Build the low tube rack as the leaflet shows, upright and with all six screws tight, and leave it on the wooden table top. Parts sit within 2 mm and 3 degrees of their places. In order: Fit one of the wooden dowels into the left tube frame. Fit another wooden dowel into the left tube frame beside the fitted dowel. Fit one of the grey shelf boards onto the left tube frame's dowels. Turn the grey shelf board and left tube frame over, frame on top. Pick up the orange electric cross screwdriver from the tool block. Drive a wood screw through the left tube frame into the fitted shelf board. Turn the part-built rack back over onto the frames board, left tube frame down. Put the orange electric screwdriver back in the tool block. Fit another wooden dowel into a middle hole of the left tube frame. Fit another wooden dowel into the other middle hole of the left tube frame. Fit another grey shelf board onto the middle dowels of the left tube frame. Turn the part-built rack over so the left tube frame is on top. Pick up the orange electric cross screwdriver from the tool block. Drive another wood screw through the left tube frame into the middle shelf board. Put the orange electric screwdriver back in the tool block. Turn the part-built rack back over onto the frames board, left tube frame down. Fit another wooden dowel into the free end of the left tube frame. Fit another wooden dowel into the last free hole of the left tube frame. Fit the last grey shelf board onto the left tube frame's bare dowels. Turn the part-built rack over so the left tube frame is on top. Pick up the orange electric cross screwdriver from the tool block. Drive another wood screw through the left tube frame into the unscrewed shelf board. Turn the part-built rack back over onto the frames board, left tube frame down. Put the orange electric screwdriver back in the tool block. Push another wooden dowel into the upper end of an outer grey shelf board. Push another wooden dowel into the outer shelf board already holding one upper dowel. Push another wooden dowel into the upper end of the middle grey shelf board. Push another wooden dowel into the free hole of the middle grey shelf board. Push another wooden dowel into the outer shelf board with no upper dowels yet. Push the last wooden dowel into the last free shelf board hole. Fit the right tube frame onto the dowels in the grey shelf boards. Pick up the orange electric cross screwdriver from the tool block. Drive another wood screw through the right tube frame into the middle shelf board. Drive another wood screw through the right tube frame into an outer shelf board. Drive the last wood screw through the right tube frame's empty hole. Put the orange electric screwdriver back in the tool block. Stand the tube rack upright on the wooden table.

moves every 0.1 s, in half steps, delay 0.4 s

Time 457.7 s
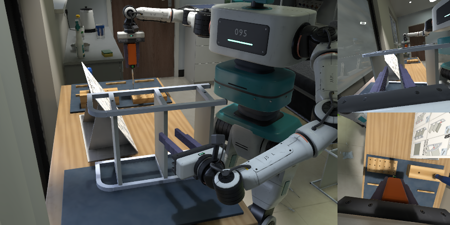C525 R452618642500600498403500474042e525559655 L500608449450500587587501550040e598583421

R495490483493500505500
R489482459484498511500
R482468432472496519500
R477456406461494525500e519542497
R476448390456492526500
R475442381455490524500
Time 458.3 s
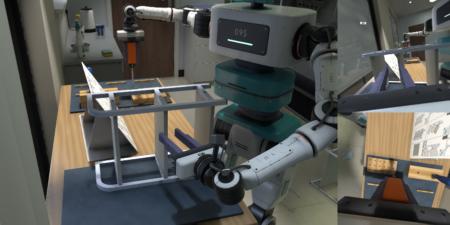C525 R451617641499600496403498474042e525559655 L500608449450500587587501550040e598583421

R480438380456486520500
R485436383458484519500e483536491
R489436384461482515500e472536489
R491436384464482509500
R493434385468482506500
